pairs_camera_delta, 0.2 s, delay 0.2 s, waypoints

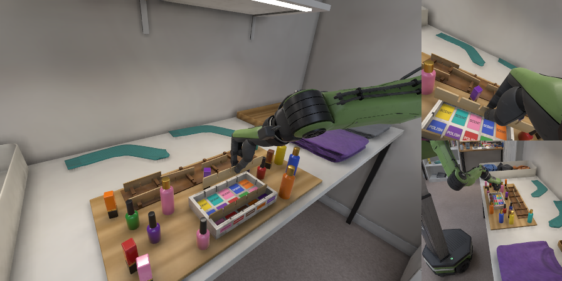R 66 67 504, -22 86 47, -46 -51 72, 0, tips 15 39 124, 16 52 126, 6 44 63, -10 42 56. Base. Camera 418, 3 -89 -45

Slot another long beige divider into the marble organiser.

position x=-3 y=+13 z=+7 thumb thumb_x=+1 thumb_y=+12 thumb_z=-4 index index_x=+2 index_y=-11 index_z=-4 middle middle_x=+0 middle_y=+0 middle_z=+0 ring ring_x=+0 ring_y=+0 ring_z=+0
